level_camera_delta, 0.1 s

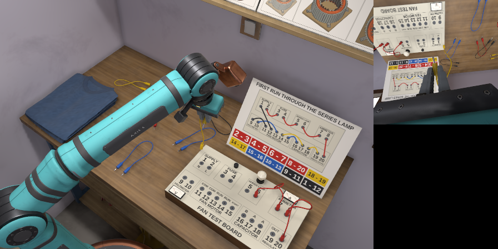R 51 769 706, 13 96 26, -88 -1 48, 10. Camera 1153, 0 75 66, 100 1 0

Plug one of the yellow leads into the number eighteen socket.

R519501432505508497490
